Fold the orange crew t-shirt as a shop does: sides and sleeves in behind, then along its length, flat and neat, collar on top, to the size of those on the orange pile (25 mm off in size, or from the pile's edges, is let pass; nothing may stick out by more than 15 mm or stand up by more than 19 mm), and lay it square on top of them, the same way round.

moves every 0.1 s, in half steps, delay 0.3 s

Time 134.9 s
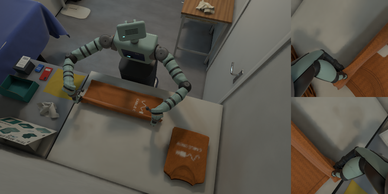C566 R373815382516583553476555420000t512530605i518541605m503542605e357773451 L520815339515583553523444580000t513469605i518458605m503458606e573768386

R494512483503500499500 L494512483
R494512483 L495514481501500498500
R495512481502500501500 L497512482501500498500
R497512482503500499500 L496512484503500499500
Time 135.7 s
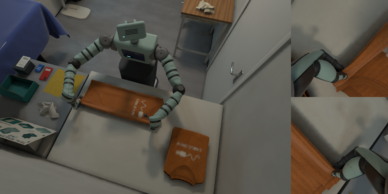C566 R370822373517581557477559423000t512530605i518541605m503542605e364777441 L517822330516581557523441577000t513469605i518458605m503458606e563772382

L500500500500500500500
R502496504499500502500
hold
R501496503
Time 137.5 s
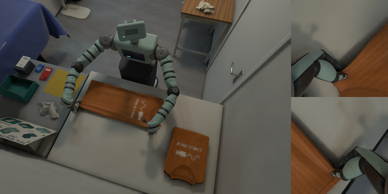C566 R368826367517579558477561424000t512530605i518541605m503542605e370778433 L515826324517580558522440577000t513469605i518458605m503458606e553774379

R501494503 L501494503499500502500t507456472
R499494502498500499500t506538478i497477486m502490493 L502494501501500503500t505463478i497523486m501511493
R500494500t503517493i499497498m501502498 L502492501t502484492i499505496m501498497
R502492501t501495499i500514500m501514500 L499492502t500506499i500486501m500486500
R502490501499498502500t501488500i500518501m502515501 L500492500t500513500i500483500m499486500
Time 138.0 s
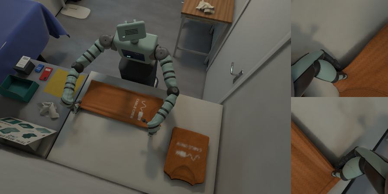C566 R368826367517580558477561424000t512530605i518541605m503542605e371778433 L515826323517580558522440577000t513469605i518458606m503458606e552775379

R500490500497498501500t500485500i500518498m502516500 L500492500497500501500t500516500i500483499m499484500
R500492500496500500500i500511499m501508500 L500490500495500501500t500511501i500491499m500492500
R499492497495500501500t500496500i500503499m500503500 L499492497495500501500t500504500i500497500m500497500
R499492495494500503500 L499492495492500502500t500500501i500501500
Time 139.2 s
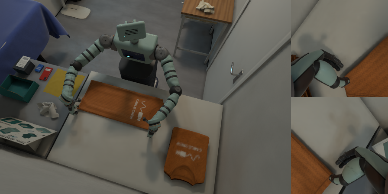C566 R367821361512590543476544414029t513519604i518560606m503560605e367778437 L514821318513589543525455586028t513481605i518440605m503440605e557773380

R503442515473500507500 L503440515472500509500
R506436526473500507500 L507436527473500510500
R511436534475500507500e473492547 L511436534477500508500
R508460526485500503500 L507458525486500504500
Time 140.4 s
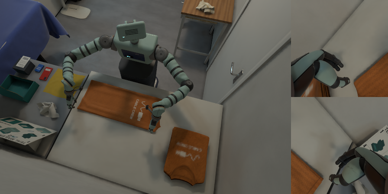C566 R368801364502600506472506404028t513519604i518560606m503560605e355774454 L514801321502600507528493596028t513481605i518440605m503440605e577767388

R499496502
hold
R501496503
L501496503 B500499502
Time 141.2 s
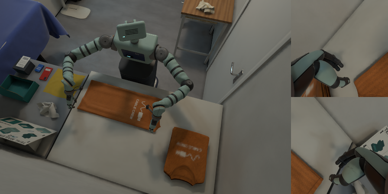C566 R368801364502600506472506404028t513519604i518560606m503560605e355774454 L515801321502600507528493596028t513481605i518440605m503440605e577767389

B487479543
B486476551
B484473558
B482470564
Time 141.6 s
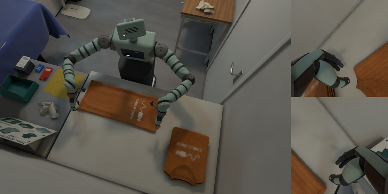C566 R376801359501600506481506402028t513519604i518560606m503560605e354774448 L526801330501600507519493598028t513481605i518440605m503440605e580767401

B481467569
B480464574
B479463577
B479462578
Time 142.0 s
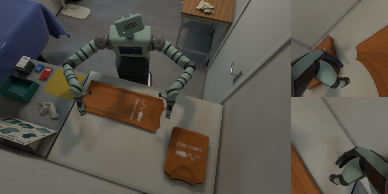C566 R392801351500600507500507400028t513519604i518560606m503560605e355774436 L545801350500600507500493600028t513481605i518440605m503440605e585767428

B479462579
B478462580
B478462579
B480463577
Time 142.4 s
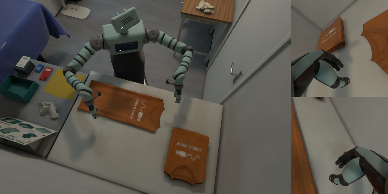C566 R415801345499600506523506403028t513519604i518560606m503560605e358774419 L563801381498600507477493597028t513481605i518440605m503440605e584767465

B480464574
B481467569
B483470563
B484472558
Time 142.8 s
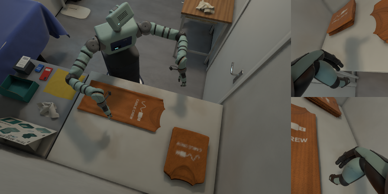C566 R438800345497600506546506411028t513519604i518560606m503560605e366774403 L574801416497600506454493588028t513481605i518440605m503440605e574767503

B485475551
B488480543
B490484535
B492487527
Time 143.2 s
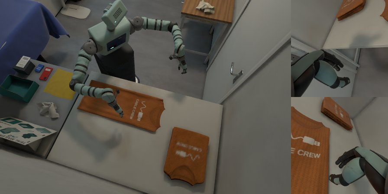C566 R457801349496600505562507422028t513519604i518560606m503560605e375774391 L577801444495600506438493578028t513481605i518440605m503440605e559767531

B495492518
B498496508
hold
hold
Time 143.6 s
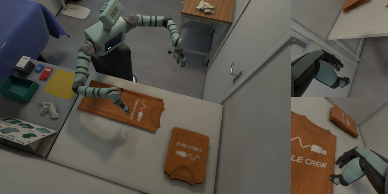C566 R466801352496600505570506428028t513519604i518560606m503560605e381774386 L576801459495600505430493571028t513481605i518440605m503440605e548767545

hold
L498494503498500499500
hold
hold
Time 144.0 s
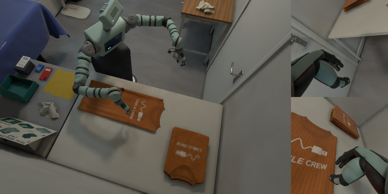C566 R467801352496600505570506429028t513519604i518560606m503560605e382774385 L576801460495600505430493571028t513481605i518440605m503440605e547767547

L497498501
hold
hold
hold
hold
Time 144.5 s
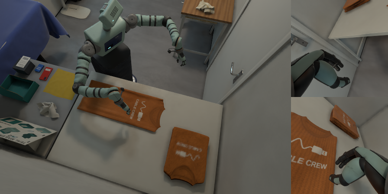C566 R466801352496600505570506429028t513519604i518560606m503560605e382774385 L576801460495600505430493571028t513481605i518440605m503440605e547767547

B499499500
B497497500
B496495500
B495495499
B495494499
B494493500
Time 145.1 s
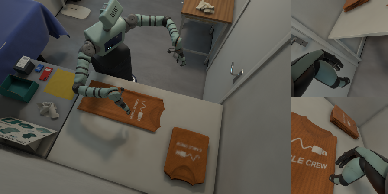C566 R466801352496600505570507429028t513519604i518560606m503560605e381774385 L575801460495600505430493571028t513481605i518440605m503440605e546767547

B494493500
B494493499
B493493499
B493493500
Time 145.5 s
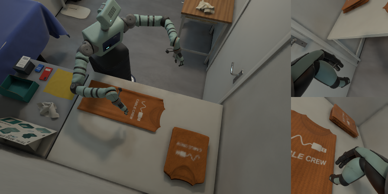C566 R462801352496600505570506429028t513519604i518560606m503560605e377774385 L572801459495600505430493571028t513481605i518440605m503440605e543767547

B494493500
B495494499
B496496499
B497497500
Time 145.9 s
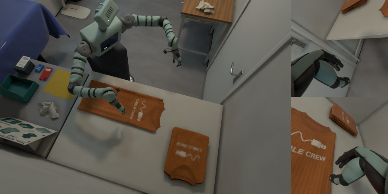C566 R457801352496600505570506429028t513519604i518560606m503560605e373774385 L567801459495600505430493571028t513481605i518440605m503440605e538767546

B498497500
hold
hold
hold
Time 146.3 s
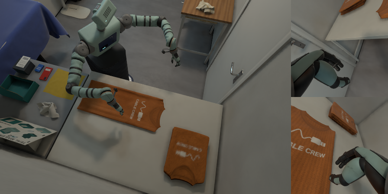C566 R454801351496600505570506429028t513519604i518560606m503560605e370774385 L564801458495600505430493571028t513481605i518440605m503440605e536767546

hold
hold
hold
hold
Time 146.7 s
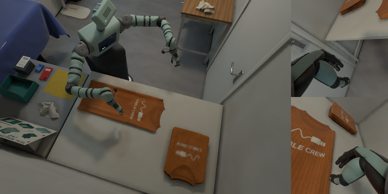C566 R454801351496600505570506429028t513519604i518560606m503560605e369774385 L563801458495600505430493571028t513481605i518440605m503440605e535767546

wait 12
R492500502498496499500t500495500i500505500m500506500 L464496486498496499500t500505500i500495500m500495500
R486502501498492499500t500489500i500511500m500511500 L430498469498492499500t500511500i500489500m500489500
R480504498499492497500t500489500i500511500m500511500 L418498462499492497500t500511500i500489500m500489500
R480504498499492497500 L419496460499492497500
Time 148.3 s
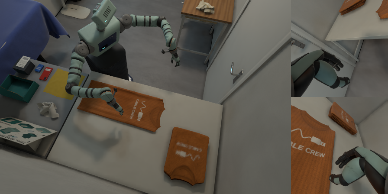C566 R454801351496600505570506429028t513519604i518560606m503560605e369774385 L563801458495600505430493571028t513481605i518440605m503440605e535767546

R482504499498490499500 L420496463498490499500
R484504500498490499500 L421496464498490499500
R484502500499492497500 L421498464498492499500
R484502500499492497500 L420498463498492499500
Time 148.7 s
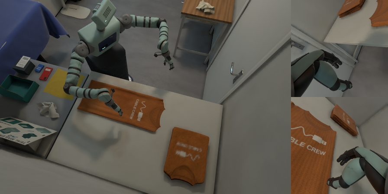C566 R451802351497600503574505433049t513508604i518570606m503570605e365775385 L547801450497600503426495567049t513492605i518429605m503429605e535767539

R484504500498490499500 L419496465498492499500
R484504500498490499500 L420496463498492499500
R484504500499492497500 L420498463499490497500
R484502500498492496500 L421498464499490497500
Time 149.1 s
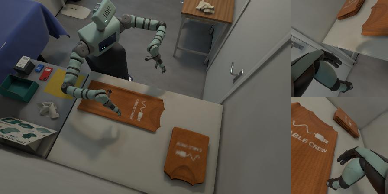C566 R448803351498600502578503438051t513507604i518571606m503571605e361775386 L532801443498600502422497562051t513493605i518429605m503429605e534765527

R484504500497490498500 L420498466498492499500
R484504500498490499500 L420498466498492499500
R490504501500490500500 L427506467498490499500
R496508502500490500500 L431514467499488502500
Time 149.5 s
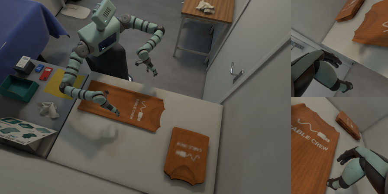C566 R444805350499600501582501443051t513507604i518571606m503571605e356776387 L514801434500600501417499556051t513493605i518429605m503429605e529762512

R499510502500488500500 L433516468499488502500
R499510502500488500500 L433516468500490500500e450504439
R499510502500490500500 L435518469500490500500e446508441
R498508503500490500500 L435518469499488502500e443506447
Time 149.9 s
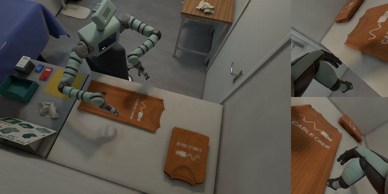C566 R442807349500600500587500451051t513507604i518571606m503571605e354777388 L496803425500600500413500549051t513493605i518429605m503429605e521758497

R498508503500488500500 L432516470497488501500e438506448
R499508502500488500500 L432516470498490499500
R499510502500488500500 L433518468500490500500
R499510502500488500500 L436516468499488502500
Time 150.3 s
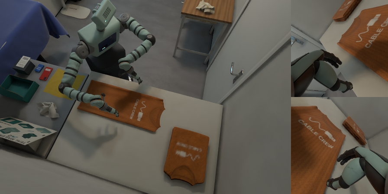C566 R441810349500600500591500459051t513507604i518571606m503571605e354779388 L481808417500600501409500541051t513493605i518429605m503429605e508758484

R499510502500488500500 L435516469497488501500
R500508504498490499500 L437514473498490499500
R498502503498494499500 L462508485
L488500497
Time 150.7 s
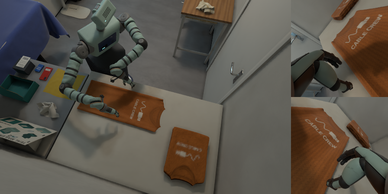C566 R441813349500600500595500467051t513507604i518571606m503571605e355781389 L466812410500600501405500532051t513493605i518429605m503429605e492759473

R502496504
hold
hold
hold
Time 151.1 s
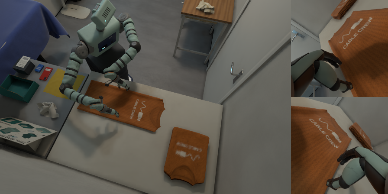C566 R441815349501600500596499472051t513507604i518571606m503571605e355782389 L457815405501600501404500528051t513493605i518429605m503429605e482760469

hold
R501496503 L501498503
hold
hold
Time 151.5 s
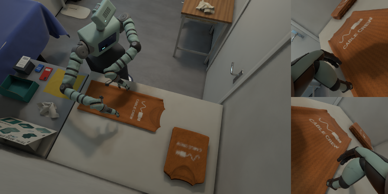C566 R441815349500600500596500472051t513507604i518571606m503571605e355783389 L457815405500600500404500528051t513493605i518429605m503429605e482760469

L501496503
hold
R501502503 L501502503
R500514504 L500514504
R500522504 L500522504
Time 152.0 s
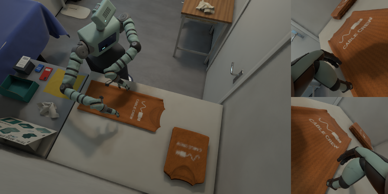C566 R441815349500600500596500472051t513507604i518571606m503571605e355783389 L457815405500600500404500528051t513493605i518429605m503429605e482760469

R498524503 L500522504
R498522503 L500522504e501528503
R500522504 L499522506497500501500
R500522504 L499524506
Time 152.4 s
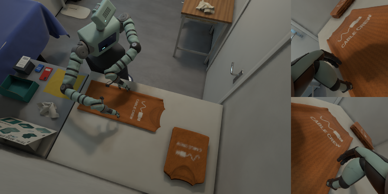C566 R441819349500600500596500472051t513507604i518571606m503571605e355784389 L458819405500600500404500528051t513493605i518429605m503429605e482762469

R500522504501500503500 L500524504
R498516503 L500516504
L501504503
R501498503 L501498503500498500500
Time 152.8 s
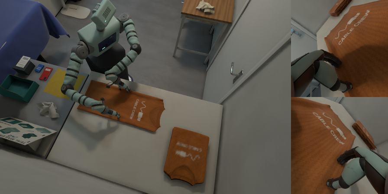C566 R441824349500600500596500472051t513507604i518571606m503571605e355787390 L457824406500600499404500528051t513493605i518429605m503429605e482767469

hold
hold
Ri500500499
hold
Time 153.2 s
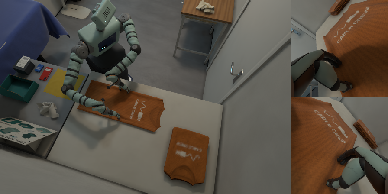C566 R441827349499600500596501472052t513507604i518571606m503571605e355788390 L457827406500600500404500527051t513493605i518429605m503428605e482769469

R501496503
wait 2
R501498503
L500498504
R501500503 L500500504
Ri500500501 L501502503
L499502502
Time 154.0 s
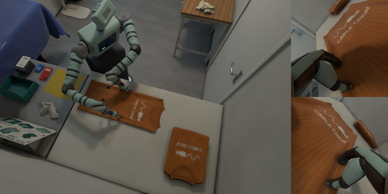C566 R441827349499600500596501472052t513507604i518571605m503571605e356788390 L457827406500600500404500527051t513493605i518429605m503429605e482769469

R498500503 L499502502
hold
R501500503 L500500504
L500502504
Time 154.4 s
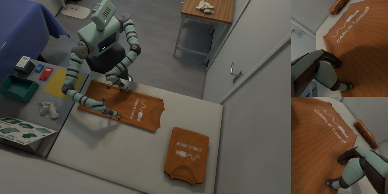C566 R441827349499600500596501472052t513507604i518571606m503571605e356789390 L457828406500600500404500527051t513493605i518429605m503428605e482769469

R501500503m500501500
R499502502i500500499
R499502502500500500500
Rt500500501 L501502503
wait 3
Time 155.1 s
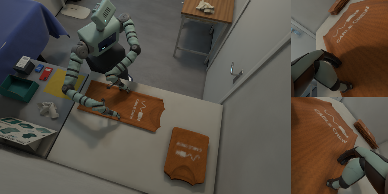C566 R441828350500600500596500472052t513507604i518572605m503572605e356789391 L458828406500600499404500527051t513493605i518429605m504429605e482770469

Ri499500501 Lm500499501
Ri500496501m500498501 Lt500497500i500503500m500502500
R503502502t500502499i500494500m500495500 L501502503t500495500i500505500m500505500
R504502500i500495500 L503502502i500505500
R504502500i500495500m500495500 L504502500t500495500i500505500m500505500
R504502500t500505500i500495500m500495500 L504502500t500495500i500505500m500505500
R504502500t500506500i500495500 L503502502i500505500
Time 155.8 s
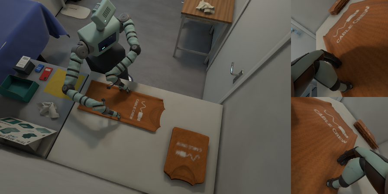C566 R442828349500600500596500472049t512507605i518569605m503569605e356789391 L458828406500600499404500527048t513492605i518431605m504431605e482770469

R504502500i500495500m500496500 L505504503t500495500i500505500m500504500
R504502500t500505500i500495500m500496500 L506504501i500505500m500504500
R504504500t500505500i500495500m500496500 L506502501t500495500i500505500m500504500
R504504500i500495500m500496500 L506502501t500495500i500505500m500504501
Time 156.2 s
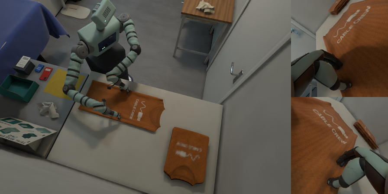C566 R443828349500600500596500472041t512511604i518564605m503564605e357789390 L459828405500600499404500527040t513489605i518436605m504436605e482770469

R504502500t500505500i500495500m500496500 L504504500t500495500i500505500m500504501
R504502500t500505500i500495500m500496501 L504504500t500495500i500505500m500504500
R504504500t500505500i500495500m500496501 L506504501t500494500i500505500m500505500
R504504500t500505500i500494500m500496500 L506504501t500494500i500505500m500505500
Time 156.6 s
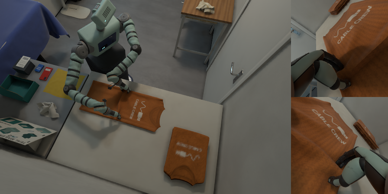C566 R444828349500600500596500472034t512514604i518560605m503560605e358790390 L460828405500600499404500527033t512487605i518440605m504440605e483770470

R504504500t500505500i500494500m500495500 L504502500t500493500i500505500m500504500
R505504499t500506500i500494500m500495500 L504504500t501493500i500505500m500505500
R505504499t501506500i500494500m500495500 L506504501t501493500i500506500m500505500
R504504500t500506500i500494500m500495500 L506504501t501492499i500506499
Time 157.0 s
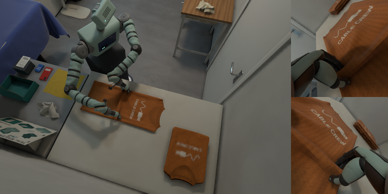C566 R445828349500600500596500472025t512517605i518555606m503555605e360790390 L461828405500600499404500527025t512483605i518446605m504445605e483770470

R504504500t500507499i500493499m500495500 L504504500t500492499i500506499m500505500
Rt500508499i500492499m500495500 Lt500492499i500506500m500505500
Rt500503499i500493499m500495500
Ri500493499m500495500 L501502503t501498499i500506499m500505500
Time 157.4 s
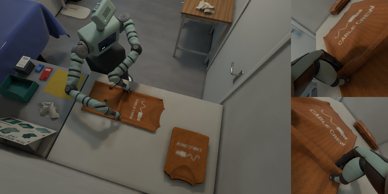C566 R446828348500600500596500472017t512520605i518549606m503550605e361790390 L462828405500600499404500527015t512479605i518451606m504451605e484770470

Ri500493498m500494500 Li500507498m500505500
R499502502m500494500 Lm500506500
Rm500494500 Lm500506500
Rt502519495i498489495m501495497 Lt502480495i498510496m500504497
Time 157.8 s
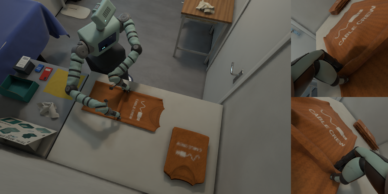C566 R447828348500600500596500472010t512522605i518543606m503545606e362790390 L463828404500600499404500527009t512477605i518455606m504454606e484770470

Rt504535486i496480489m501490493 Lt504465486i497519490m500509494
Rt507545476i495473482m501486490 Lt506454475i496526483m501513491
R501502503 Li497527483
Rm501486491 Li496527482
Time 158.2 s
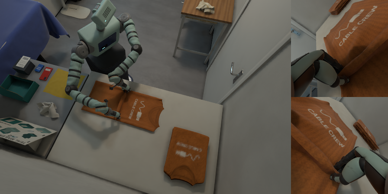C566 R447828348500600500596500472005t512522604i518539605m504540605e362790390 L463828404500600500404500527006t513478605i518460605m504459605e484770470

Rt507543475i495473481m501485491 Lt506456475m502514492
Rm501484491 Lt506456474i496528481m502515491
Rt507543475
Rt507544475m502484490 Li495528481
Lm502515491
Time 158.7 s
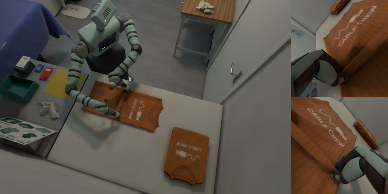C566 R447828348499600500596501472002t512524604i518539605m503540605e361790390 L463828404500600499404500527003t513475605i518460605m503459605e484770470

R502494501499500497500 L501494503
R504484500499500495500t507544474 L505484503499502497500t506455474m502516491
R505476499499500495500 L508476502499502495500
R504470500499500495500 L508470502499500495500
R509466501498500492500 L508468502498500492500t506455473m502516490
R512466500496500491500 L511466502498500492500
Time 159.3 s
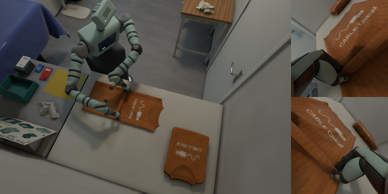C566 R447827348501600500596499472002t512525604i518539605m503540606e361790390 L463827404501600499404501528003t514475605i518460605m503460605e485769470

R513466498496500491500 L513466501498500492500
R513466498497502489500 L514466499497500489500
R514466499499502490500 L514468499497500489500
R514468499498500492500 L514468499498500492500
